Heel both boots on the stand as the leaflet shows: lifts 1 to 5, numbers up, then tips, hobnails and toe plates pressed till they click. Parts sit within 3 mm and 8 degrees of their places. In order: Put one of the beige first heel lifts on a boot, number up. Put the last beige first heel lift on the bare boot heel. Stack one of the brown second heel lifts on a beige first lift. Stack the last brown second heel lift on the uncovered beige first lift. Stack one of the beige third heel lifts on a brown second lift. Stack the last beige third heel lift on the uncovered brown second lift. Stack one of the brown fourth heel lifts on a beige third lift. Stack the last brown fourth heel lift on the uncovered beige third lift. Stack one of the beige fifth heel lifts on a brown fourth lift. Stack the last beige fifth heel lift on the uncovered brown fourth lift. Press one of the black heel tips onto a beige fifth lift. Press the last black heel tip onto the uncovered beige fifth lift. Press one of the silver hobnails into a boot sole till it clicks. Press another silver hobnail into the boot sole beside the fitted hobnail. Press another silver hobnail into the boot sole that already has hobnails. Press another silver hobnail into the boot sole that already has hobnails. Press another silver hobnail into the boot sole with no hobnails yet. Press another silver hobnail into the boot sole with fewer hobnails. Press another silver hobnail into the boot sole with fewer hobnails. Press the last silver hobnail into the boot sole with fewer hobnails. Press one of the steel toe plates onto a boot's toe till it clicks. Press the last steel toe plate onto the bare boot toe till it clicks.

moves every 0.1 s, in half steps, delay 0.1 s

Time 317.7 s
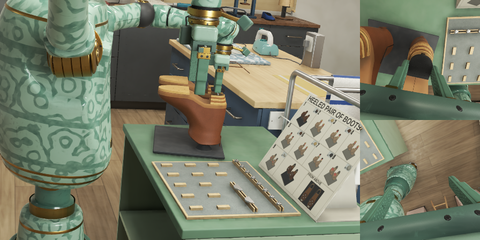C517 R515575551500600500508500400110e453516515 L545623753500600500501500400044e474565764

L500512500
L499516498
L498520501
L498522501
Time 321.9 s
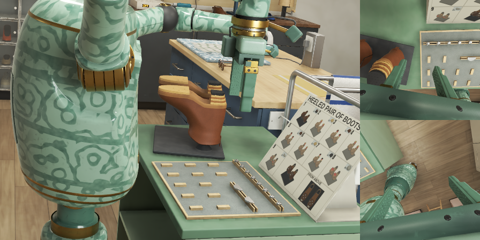C517 R535575527500600500508500400110e473516491 L565617729500600500501500400054e493563739

L499512496500510500500
L500530493500522500471
L502548489500528500500
L502560486500532500500
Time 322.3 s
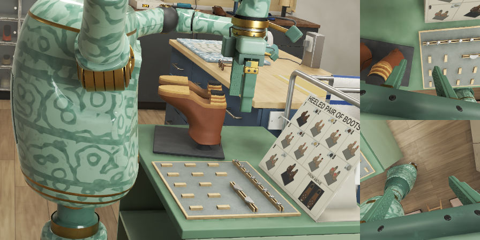C517 R535575527500600500508500400110e473516491 L565622728500600500490500400026e494566739

L501574484499534498500
L501582484499532498500
L501584484500528500500
L501586484500524500500
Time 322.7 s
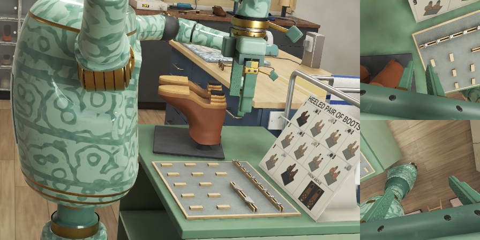C517 R535575527500600500508500400110e473516491 L566638725500600500467500406025e496573738

L502586483499514498500
L501582484500506497500
L500572487
L500558490
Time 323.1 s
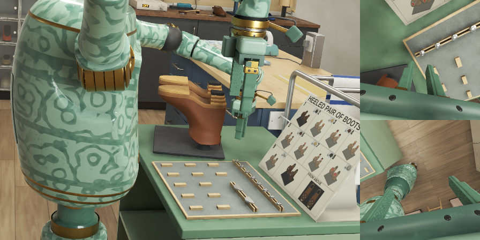C517 R535575526500600500508500400110e473516491 L566657721500600500458500409025e499581735

L500542493500498500500
L499524496
L499510498e503498498
hold
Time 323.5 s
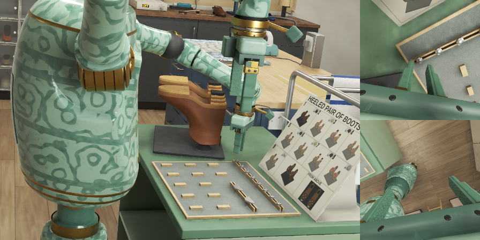C517 R535575526500600500508500400110e473516491 L566665720500600500458500409025e500584734

L500498500
hold
L500502500
L500512500
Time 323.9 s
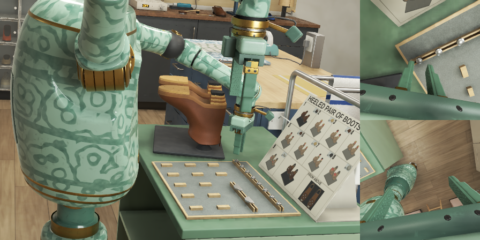C517 R535575526500600500508500400110e473516490 L566666720500600500458500409025e501584733

L500522503
L500528503
L498526501
L500520500
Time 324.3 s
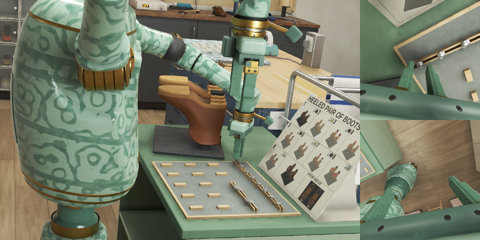C517 R535575526500600500508500400110e473516490 L566671720500600500458500409025e502587732

L500512500
L499508498
hold
hold
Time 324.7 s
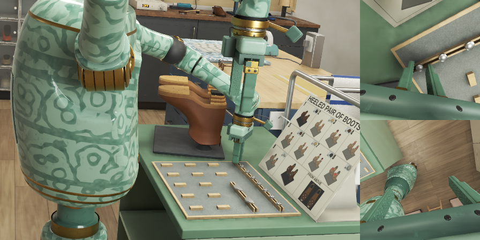C517 R535575526500600500508500400110e473516490 L566673720500600500458500409025e502588731

L498498501500500500475
hold
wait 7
L500498503
hold
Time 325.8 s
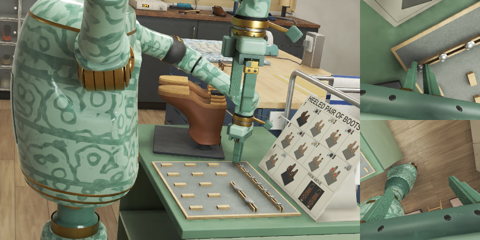C517 R535575526500600500508500400110e473516490 L566673720500600500458500409014e502588731

L500500500
hold
L499496498
L500480500
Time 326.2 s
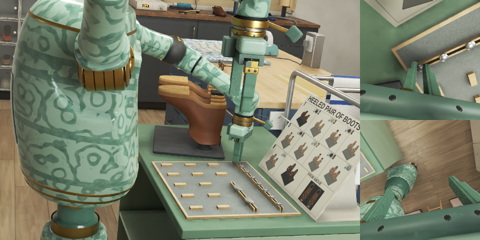C517 R535575526500600500508500400110e473516490 L566673720500600500458500409014e502587732

L498460501
L498440501
L498422501
L495406504500506500500
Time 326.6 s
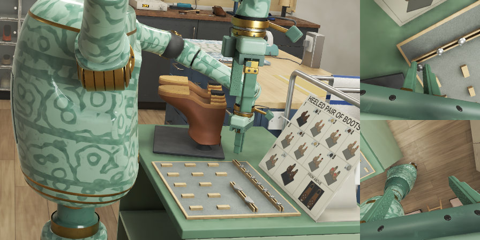C517 R535575526500600500508500400110e473516490 L566661721500600500458500409014e499582735

L492396506500514500500
L489392508498518501500
L483394511498520501500
L478394514500522503500e471456517
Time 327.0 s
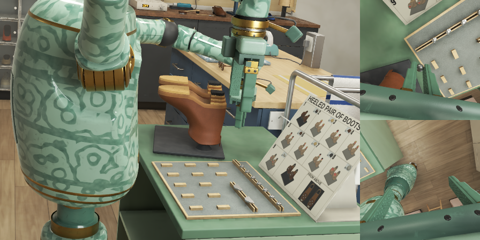C517 R535575526500600500508500400110e473516491 L564638723501600500447501415014e493573740

L473396518500524503500e469458516
L467400523500524503500
L462404529498522501500
L457408536498522501500
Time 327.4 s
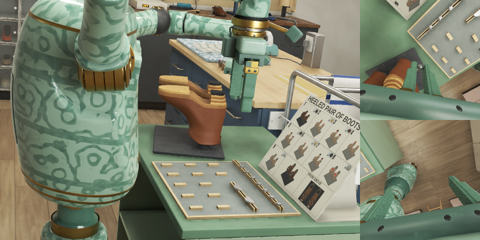C517 R535575526500600500508500400110e473516491 L557616728501600500433501425014e485565743

L452412542500522503500
L448420550501522502500
L445428560501522502500
L442440569498522501500
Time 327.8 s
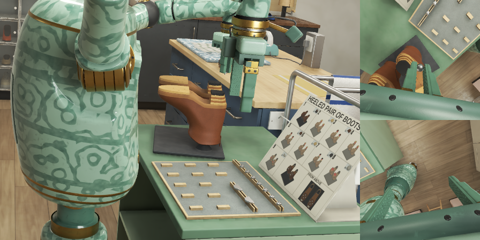C517 R535575526500600500508500400110e473516491 L545598738501600500422501437014e475562746

L443452577498522501500
L444466585501522502500
L445476592501524502500
L446490594501524502500
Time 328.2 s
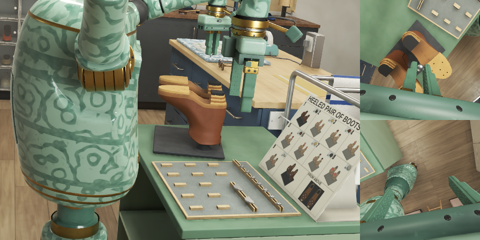C517 R535575526500600500508500400110e473516491 L533590756501600499413500452014e466563747

L447504596500522500500
L452518595500522500500
L454528595501522502500
L456540594503522500500
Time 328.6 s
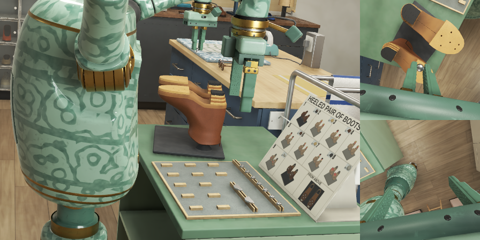C517 R535575527500600500508500400110e473516490 L523593777500600499406500467014e462564748

L458550587502522499500
L461562578502522499500
L467572568503522500500
L475572549503522500500
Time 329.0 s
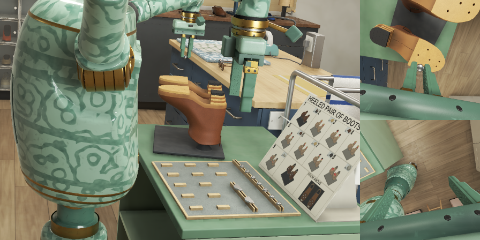C517 R535575527500600500508500400110e473516490 L514607794500600498401500483014e461566748

L483564531502522499500
L489550516502520499500
L493534508502516499500
L497516502502510499500
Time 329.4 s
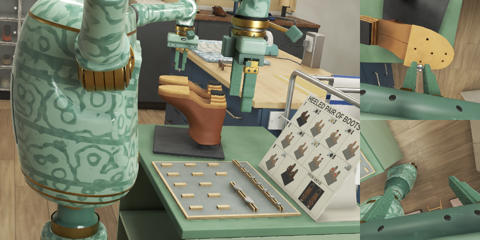C517 R535575527500600500508500400110e473516491 L512618798500600499400500498014e460567748

hold
hold
L499506498500502500500
L499512498
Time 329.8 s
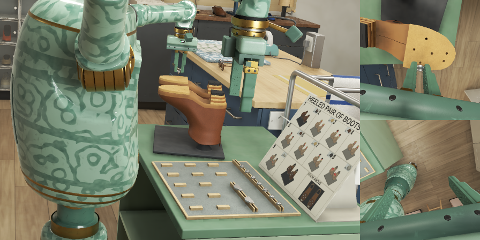C517 R535575526500600500508500400110e473516491 L512619798500600500400500500014e460567748

L497514500
L498514501
L500516500
L500518500
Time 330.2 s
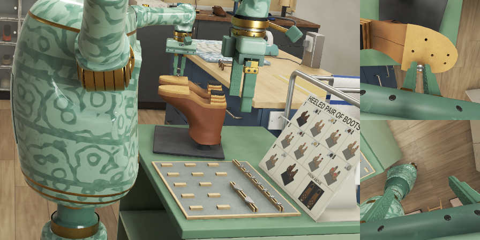C517 R535575526500600500508500400110e473516491 L512623798500600500400500500014e460568748

L500518500
L498520501
L498522501
L498520501500500503500
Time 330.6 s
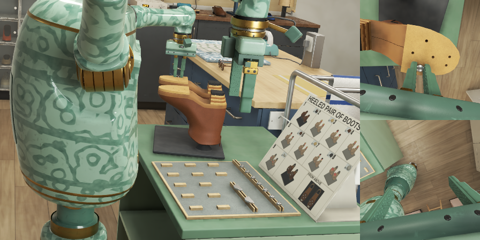C517 R535575526500600500508500400110e473516490 L512623798501600500400501500014e460568748

L498508501
L498498501
L498496501
hold
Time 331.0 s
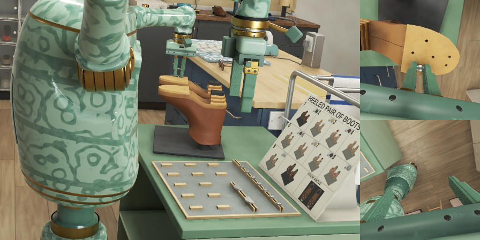C517 R535575527500600500508500400110e473516491 L512623798500600500400500500014e459568748

hold
L500498500500500500510
L500496500500500500507
L500482500
L504464495
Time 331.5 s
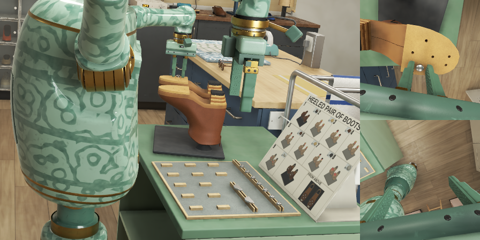C517 R535575527500600500508500400110e473516491 L512623798500600500400500500021e459568748

L513450475500498500500
L522444456498496501504
L530448434498496501500
L538458418500496500500
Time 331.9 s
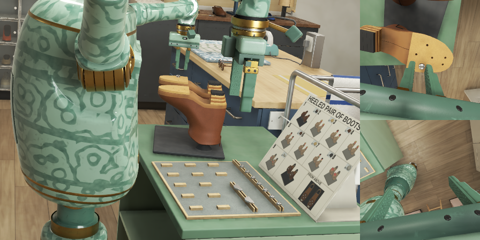C517 R535575527500600500508500400110e473516491 L515612791500600500400500498025e458567748

L539468410500494500500
L541478406498494501500
L542486403498496501500
L543492402498496501500
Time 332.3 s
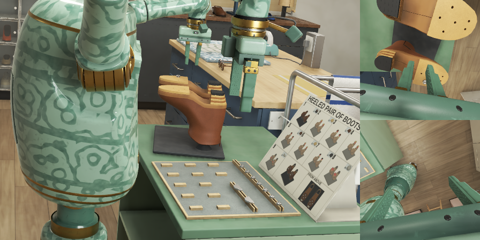C517 R535575526500600500508500400110e473516491 L524605772500600501400500495025e458566748

L544500403498494501500
L547506404497494500500
L550514407497494500500
L549520410498494501500
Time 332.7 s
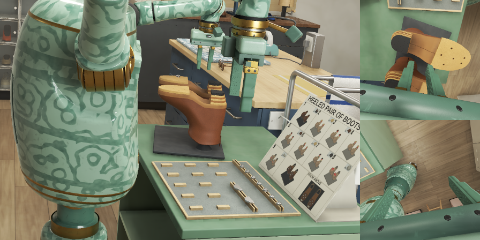C517 R535575526500600500508500400110e473516491 L534606751500600501400500490025e465566748

L552526413498494501500
L552532417e554498492
L555542420499496498500
L555548428499494498500
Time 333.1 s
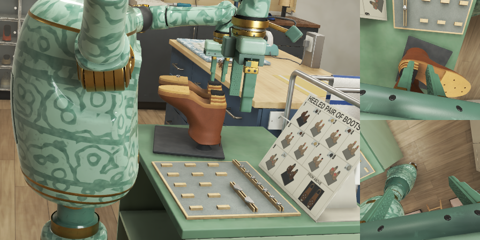C517 R535575526500600500508500400110e473516491 L546612733500600500401500487025e477567746

L555558433499494498500
L553564442499494498500
L551572448500496500500
L547580456502496499500
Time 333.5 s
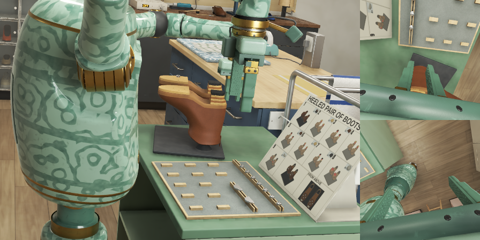C517 R535575526500600500508500400110e473516491 L558625718499600500402499482025e492571740

L542586466500494497500
L537594472499494498500
L527598479500494497500
L519598485500496497500
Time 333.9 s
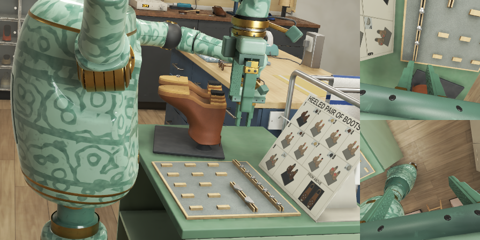C517 R535575526500600500508500400110e473516491 L567645711499600500402499478025e501580734

L511586492500496497500
L504570495500494497500
L500550500
L500532500500496500500
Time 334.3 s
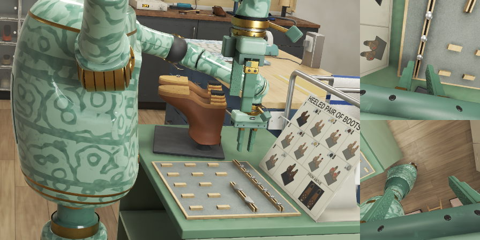C517 R535575526500600500508500400110e473516491 L570662709500600500403500474025e503588730

L498516501
L498504501
hold
hold
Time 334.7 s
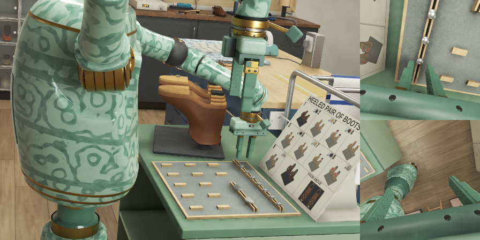C517 R535575526500600500508500400110e473516491 L570666709500600500404500473025e504589730

L498512501
L498524501502500499500
L498528501
L499526498
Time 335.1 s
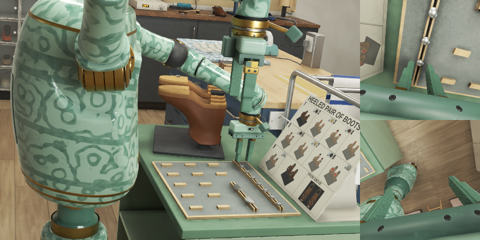C517 R535575526500600500508500400110e473516491 L570670709500600500404500473025e504591729

L499522498
L500514500
hold
hold
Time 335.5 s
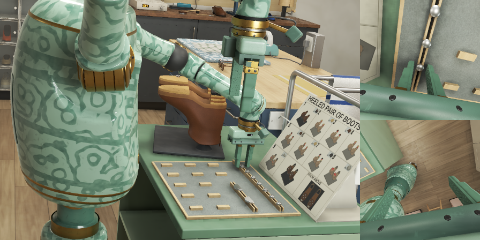C517 R535575526500600500508500400110e473516491 L570673709500600500404500473025e504593728

L498498501499500498475
hold
L500500500
hold
